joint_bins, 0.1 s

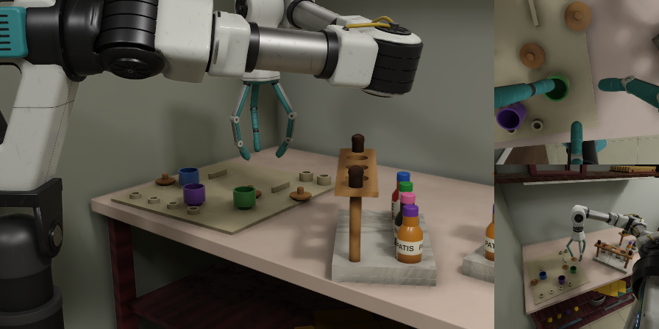R joints 59 73 -48 112 -95 103 17, 421 -345 137, 0 0 -100, -95 -30 0, 62, tips 0 -37 199, 32 18 199, -32 19 199. Torso joints 370. Base. Camera -901 -482 467, 96 12 -26, 12 -99 -3

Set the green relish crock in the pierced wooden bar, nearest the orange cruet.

126 125 126 127 124 125 121 91 128 128 128 128 128 128 128 128 128 128 128 128 128
